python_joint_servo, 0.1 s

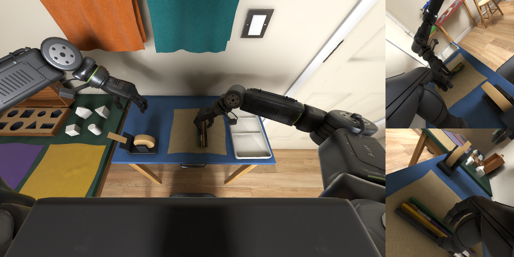R joints 65 42 -81 106 88 -55 -32, 443 -50 839, 0 0 -100, 2 100 0, 27, tips 13 19 105, 20 60 105, 5 59 105, -8 34 55, -18 33 50. L joints 81 70 -74 115 117 -73 -48, 416 210 991, 0 0 -100, 2 100 0, 61, tips 13 -1 105, 20 -73 105, 5 -77 105, -8 -34 56, -18 -33 50. Torso joints 681. Base. Head 0 58. Camera 122 1 1336, 53 0 -85, 0 -100 0
right.servo_j([1.129, 0.732, -1.411, 1.852, 1.542, -0.955, -0.558])
right.gripper.move(0.027)
right.move_thumb(0.013, 0.019, 0.105)
right.move_index(0.020, 0.060, 0.105)
right.move_middle(0.005, 0.059, 0.105)
right.move_ring(-0.008, 0.034, 0.055)
right.move_little(-0.018, 0.033, 0.050)
left.servo_j([1.417, 1.216, -1.297, 2.006, 2.048, -1.266, -0.845])
left.gripper.move(0.061)
left.move_thumb(0.013, -0.001, 0.105)
left.move_index(0.020, -0.073, 0.105)
left.move_middle(0.005, -0.077, 0.105)
left.move_ring(-0.008, -0.034, 0.056)
left.move_little(-0.018, -0.033, 0.050)
torso.move(0.681)
base.move(0.000, 0.000, 0.000)
head.move(0.002, 1.013)

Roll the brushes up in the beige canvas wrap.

right.servo_j([1.151, 0.742, -1.394, 1.859, 1.564, -0.979, -0.551])
right.gripper.move(0.028)
right.move_middle(0.005, 0.060, 0.105)
left.servo_j([1.386, 1.148, -1.320, 2.076, 1.963, -1.181, -0.749])
left.gripper.move(0.040)
left.move_thumb(0.013, -0.013, 0.105)
left.move_index(0.020, -0.062, 0.106)
left.move_middle(0.005, -0.064, 0.105)
left.move_ring(-0.008, -0.034, 0.055)
